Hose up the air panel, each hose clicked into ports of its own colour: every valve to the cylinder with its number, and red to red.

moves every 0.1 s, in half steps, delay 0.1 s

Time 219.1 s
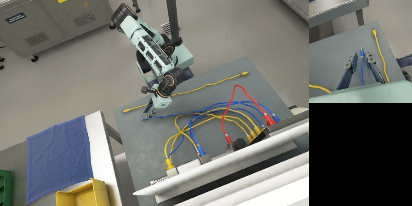C562 R447720341442580485474499596025e437641421

R490526498494520521500
R494530498496516520500
R496528498497512518500
R498528499498508514500
R498526499498504510500
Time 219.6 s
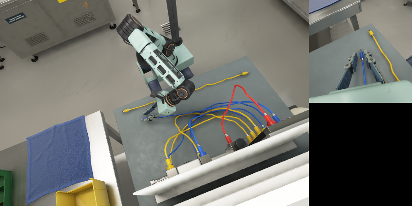C562 R445727340426567492489500599025e443645408

R500520500
R502514501499500502500
R500508500
hold
hold
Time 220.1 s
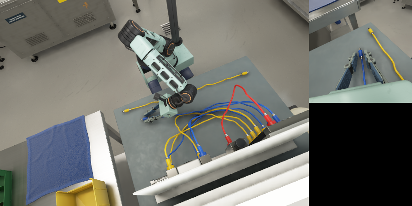C562 R445731340424564492490501599025e444648403

R500500500500500500475
hold
hold
hold
hold
hold
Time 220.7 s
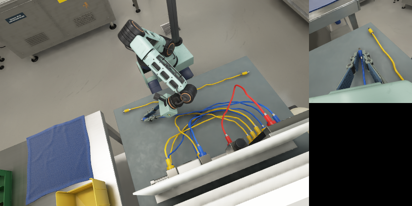C562 R445731340424564492490501599014e444648403

hold
hold
hold
hold
R500482500
R501464498500498500500
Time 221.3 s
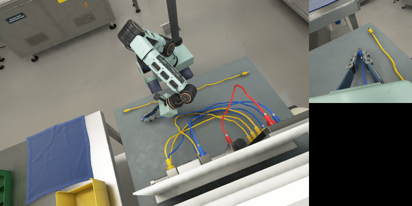C562 R445731340424564492490500599013e444648403

R502450494500488500500
R502444490502478501500
R503448486500470500500
R503458482500466500500
R504464480499464502500
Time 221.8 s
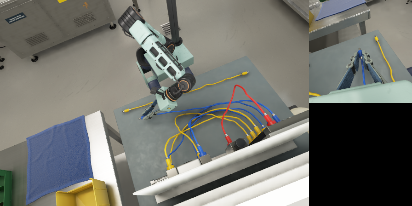C562 R446718338427564478472500596013e446641414

R504468480499462502500e501480567
R504470480500462500500e487486564
R502472479501464498500e466498551
R502472479500464500500e443510539
R501472481500462500500
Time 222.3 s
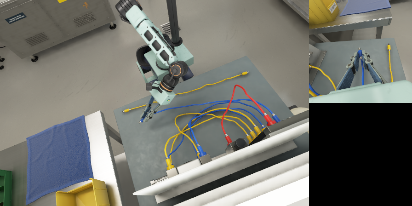C562 R447709332439564454440500580013e443637431

R502472479500462500500
R502472479500464500500
R502472479500464500500e423538518
R502472479498462499500e423544518
R500472478498462499500e430544517
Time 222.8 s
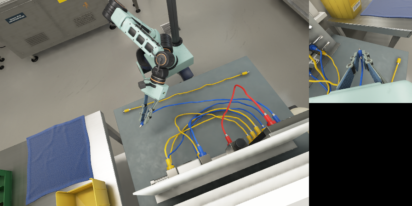C562 R448701326459564435415500553013e423644438

R503472477499464502500e439544512
R503474476500464500500
R503476476500462500500
R504476474500462500500
R507476468500462500500e456550480
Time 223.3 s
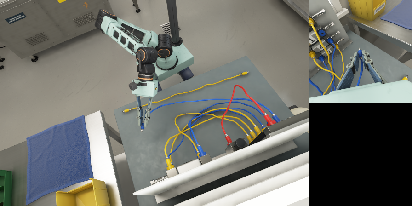C562 R449694320484564425402500520013e406657441

R510478461500462500500e460550466
R514482454500464500500e471546456
R522484442499464502500e481542440
R528488427499464502500e492540423
R534498417500470500500e508532412
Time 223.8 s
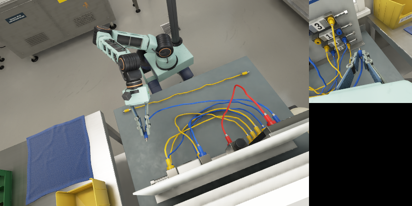C562 R453688307511564424401499485013e397669430

R541506411500476500500e520526409
R551506422497482501500e529516419
R558504444497488501500e529506439
R557502471497494501500
R554500494
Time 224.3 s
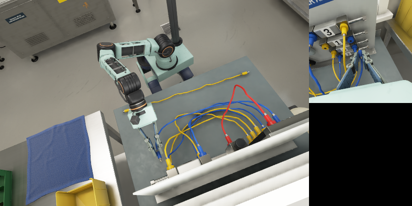C562 R466689287525565428406500467013e403675407

R543498505
R531498504
R514500502
hold
hold
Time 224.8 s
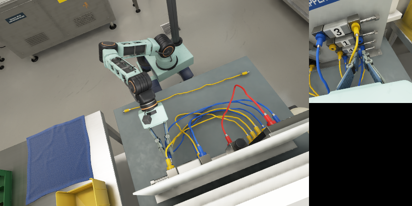C562 R475689287525564428406499466013e407672405

hold
R496492488499500497500
R495484476
R498490473
R505496476
R506498481
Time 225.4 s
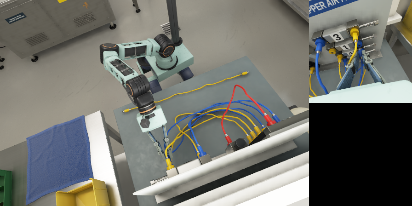C562 R475687283526564427406500466013e409673402

R506498485
R504500484
R504500484499500497500e506510485
R507500483e504512484
R510502480496500498500
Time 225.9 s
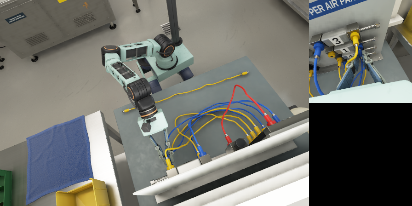C562 R476686279526563427406500466013e411673399

R511502479496500498500
R513502473
R514502471497498497500
R513502473
R514502471
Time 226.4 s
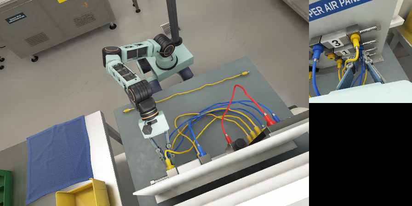C562 R476686277526563427406500466013e413674397

R514502471493500497500
hold
R515504474
R515504474495498496500
hold
hold
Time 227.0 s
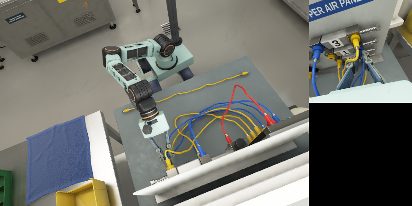C562 R476686277526563426406499467013e413674397

R511502483497500497500
R506502491501500498500
R503502499503500499500
R500500504503500499500
hold
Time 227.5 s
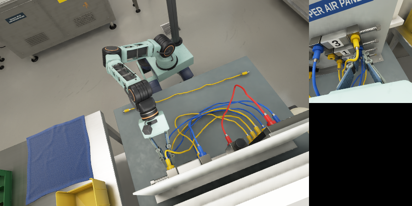C562 R476686277526563427406500467013e412673397

R500500504
hold
hold
R499500502500500500500
hold
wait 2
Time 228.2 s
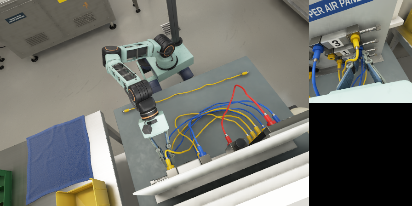C562 R476686277526562426406500467013e412673398

R500500500500500500500
hold
hold
hold
R500500500500500500511
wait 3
R500498504502500501500
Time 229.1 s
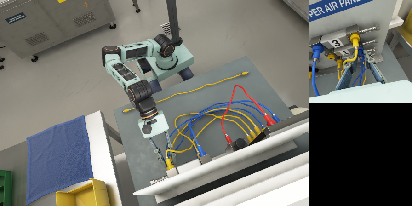C562 R476686277526562426406500466024e412673398

R494488521504500500500
R487480542504500500500
R481476563504498502500
R476478581504494502500e463496554
R471484592506490500500e457508558
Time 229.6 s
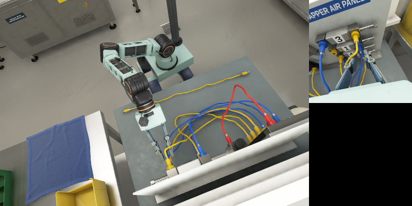C562 R473683286526564428406500466024e409671404

R471488598506488500500e455512564
R472490601506488502500e457514564
R474492602506488502500e462518560
R486494604507484503500e467520554
R502496602507482503500e474520543
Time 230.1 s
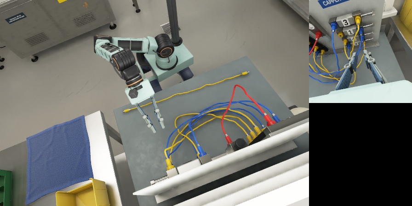C562 R466679313532567433410500457024e397674422

R525500599509478504500e482516529
R546506588509474504500e489512511
R571510574507470503500e499506491
R585512563507470503500e506502474
R591514552506472502500e512496464
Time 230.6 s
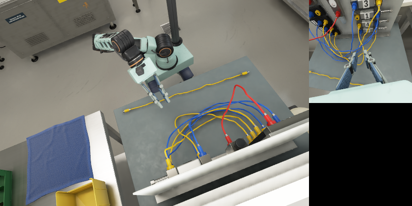C562 R475680338543572445421501439024e392678429

R595514547506472502500e518490460
R596514546505472504500e523488455
R597514544503472503500e526488452
R594514545504472502500e530488452
R594516545506472502500e535486452
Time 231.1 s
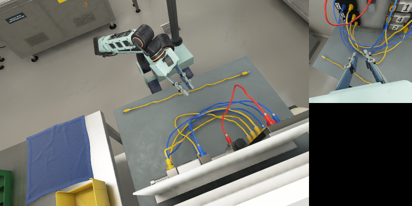C562 R501684352553575461440501420024e398675418

R594516545503472503500e540484449
R595514547503470503500e545482449
R593516548503472503500e547484448
R593520548503472503500e552484448
R590524550500470504500e555486449
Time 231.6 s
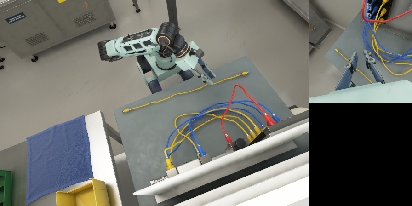C562 R527688365558579478463502407024e410670404

R585526550500470504500e558488452
R587530553500468504500e563492452
R584534554500468504500e567494452
R580542558502468505500e569498453
R574544558502468505500e567502456
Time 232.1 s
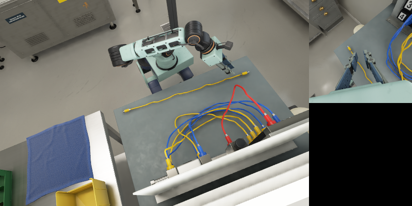C562 R551696380557582496491501400024e427666391

R566546551500470504500e565504462
R558546543499474502500e559508466
R548544535499478502500
R535540525499482502500
R524534514500488500500
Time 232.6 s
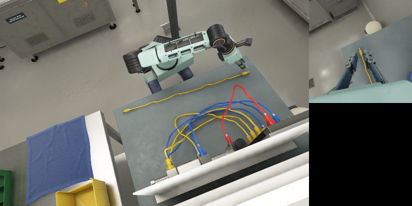C562 R568709393552585511518502402024e445667381

R515530506500492500500
R506516500
R502504501
hold
hold
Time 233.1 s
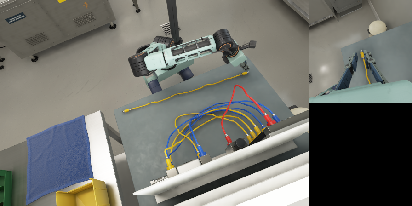C562 R572715395551585514525502403024e449669378

R501510498501500492500
R501520498504500484500
R499530497505500478500e457548483
R498538499504500474500e449560481
R499540497506500474500
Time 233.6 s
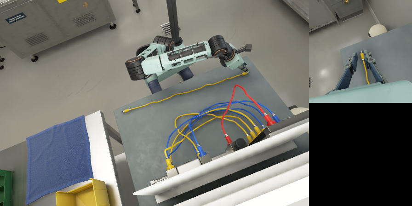C562 R572719395559579516525501403024e443675376

R498538499505500478500
R500536500503500482500
R499530502503500488500e478518502
R497522501503500493500e486500507
R497514501e491492507
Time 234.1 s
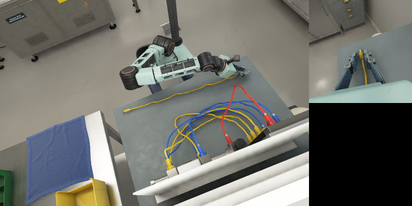C562 R572729395573565519525500403024e433686374

R499508497e498492506
R500502500500500500500e499498502
R500500500
hold
hold
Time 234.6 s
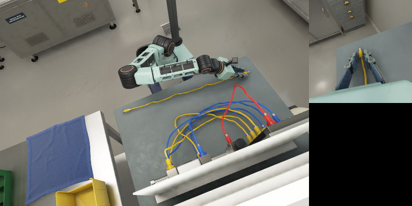C562 R572731395574564519525500403024e432685375

R500500500500500500476
hold
hold
hold
hold
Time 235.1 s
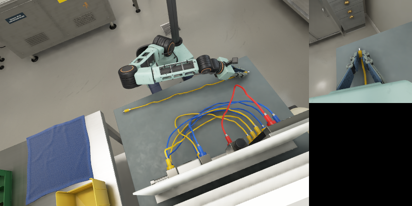C562 R572731395574564519525500403014e432685375

hold
hold
hold
R500484500
R501464498
R496442490500508500500
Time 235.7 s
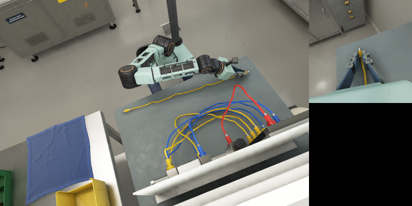C562 R572730395575564519525500403013e432685375

R491430479500516500500
R486430466500526500500e478450543
R484436455500534500500
R480440453500536500500
R480442453500536500500
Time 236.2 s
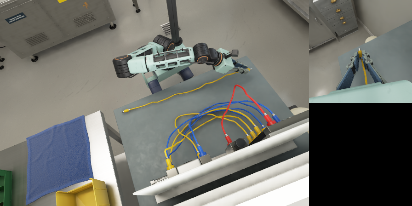C562 R569713388576564505506500400013e427673385

R481444451501536498500
R483446452500536500500e496446563
R483446452498536499500e505448562
R483444452498536499500e509448562
R483442452500538500500e517450563
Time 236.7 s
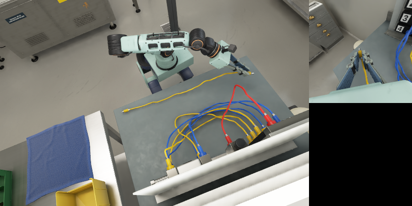C562 R564697374574564479472501404013e425657403

R483446452500536500500e523454559
R483446452500536500500e529456557
R483448452500536500500e533458552
R485450446498538499500e542460550
R486456440498538499500e549464544
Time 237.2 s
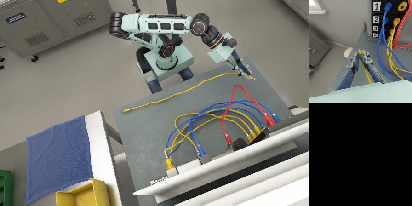C562 R559682361562564455441501420013e432645418

R489464433500538500500e560466538
R492476425500536500500e571466533
R496488414499536502500e586466533
R499500413499534502500e597472531
R499504428498526499500
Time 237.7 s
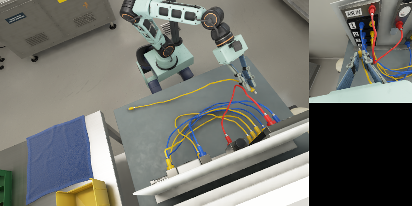C562 R556674341542565437416501445013e450635428

R500502446498518499500
R499502454498516499500
R504500454498514499500e526506467
R505502450500512500500e509516437
R507508451500508500500e507518436
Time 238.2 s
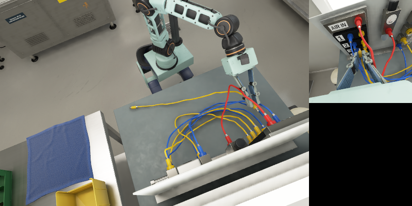C562 R557673325529564429407501462013e467633429

R508504464497504501500
R505502478
R504502491500502500500
R501500498
hold
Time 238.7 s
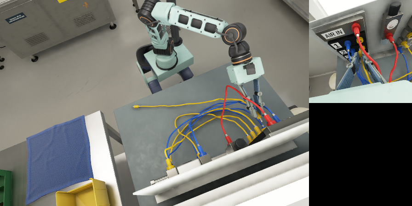C562 R558675317526564428406500466013e468637417

hold
hold
R496490488
R492484473499500502500
R497490471
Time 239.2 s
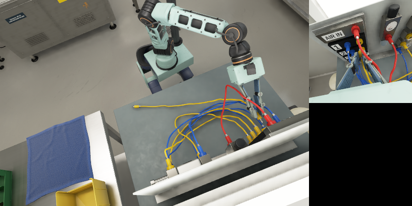C562 R557673315526564428406500467013e468637416

R505496476
R507498483
R504500484
R505500487498500499500
R504502484
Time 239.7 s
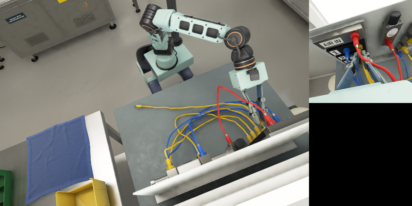C562 R558672309525564428406500467013e469640410

R506502481498500499500
R506502474
R505502472496500498500
R507504466
R507504462494500498500
